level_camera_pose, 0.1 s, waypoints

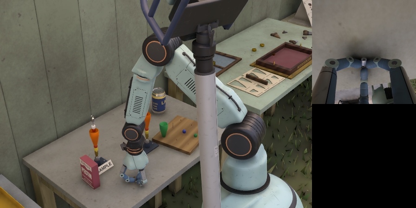R -96 1117 1256, 0 100 0, 100 0 7, 11, tips 0 -15 132, 11 7 132, -11 7 132. Base. Camera 1119, -1 52 85, 100 2 0
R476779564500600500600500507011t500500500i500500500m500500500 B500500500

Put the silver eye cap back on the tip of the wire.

R476777564500600500600500507000t500502499i498497498m502499498
